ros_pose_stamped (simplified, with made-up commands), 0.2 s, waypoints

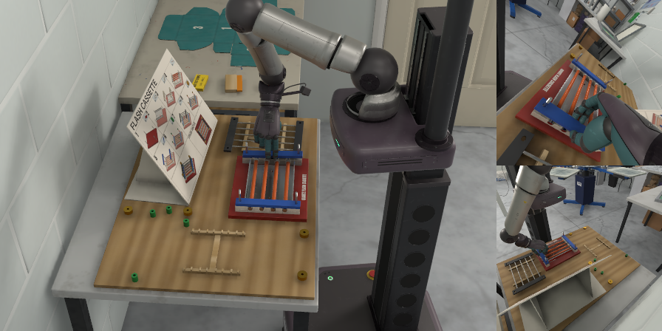R 286 -203 67, 1 0 -100, 21 98 0, 19, tips 16 30 124, 25 63 126, 6 64 124, -10 43 56, -22 41 51. Base. Camera 482 1424 1345, -6 -77 -63, -100 9 -1
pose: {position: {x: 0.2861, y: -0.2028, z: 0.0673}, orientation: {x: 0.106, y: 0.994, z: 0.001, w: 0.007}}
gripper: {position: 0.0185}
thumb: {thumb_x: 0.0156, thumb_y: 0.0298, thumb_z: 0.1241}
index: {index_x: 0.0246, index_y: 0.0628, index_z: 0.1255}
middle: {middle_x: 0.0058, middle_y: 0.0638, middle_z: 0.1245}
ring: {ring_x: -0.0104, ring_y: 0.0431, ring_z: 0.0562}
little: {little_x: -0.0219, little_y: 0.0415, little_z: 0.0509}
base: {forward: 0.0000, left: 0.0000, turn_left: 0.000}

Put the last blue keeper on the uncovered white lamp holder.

pose: {position: {x: 0.2858, y: -0.2038, z: 0.0639}, orientation: {x: 0.107, y: 0.994, z: 0.000, w: 0.008}}
gripper: {position: 0.0038}
thumb: {thumb_x: 0.0183, thumb_y: 0.0512, thumb_z: 0.1169}
index: {index_x: 0.0221, index_y: 0.0492, index_z: 0.1208}
middle: {middle_x: 0.0059, middle_y: 0.0551, middle_z: 0.1215}
ring: {ring_x: -0.0107, ring_y: 0.0426, ring_z: 0.0558}
little: {little_x: -0.0215, little_y: 0.0414, little_z: 0.0508}
